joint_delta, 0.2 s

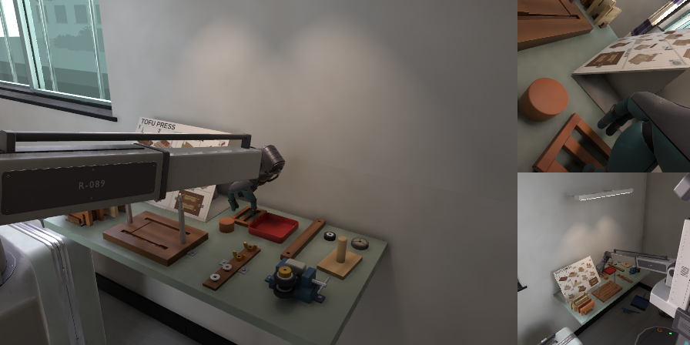R joints -2 78 309 40 -74 -109, 833 138 33, 20 2 -98, -12 99 0, 50, tips 15 15 122, 24 80 123, 6 79 123, -9 32 78, -18 32 70. Torso joints 701. Base. Camera -30 -585 597, 74 57 -36, 61 -79 2

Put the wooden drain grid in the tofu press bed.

R500500500500500500499t500501500i500499500m500500500r500500500l500501501 B500500500
